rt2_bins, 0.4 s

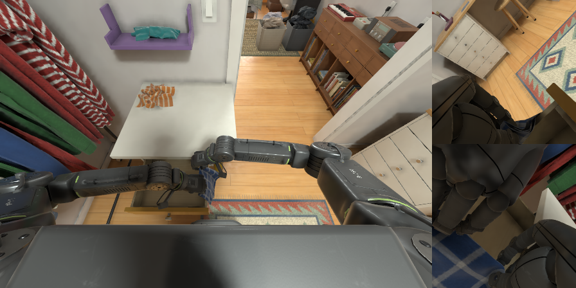R 374 68 830, 12 0 -99, 0 100 0, 0, tips 15 35 104, 18 49 105, 2 40 106, -11 38 102, -23 40 92. L 274 67 831, 9 -2 -100, 1 100 -2, 0, tips 12 -33 106, 17 -45 105, 3 -42 107, -11 -39 103, -23 -40 92. Base. Head 0 57. Camera 123 1 1414, 54 0 -84, 0 -100 0

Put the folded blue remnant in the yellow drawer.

0 128 156 110 128 128 128 255 128 128 128 128 128 128 128 128 128 128 128 128 128 128 128 129 156 111 123 128 128 255 128 128 128 128 128 128 128 128 128 128 128 128 128 128 128 128 128 128 128 128
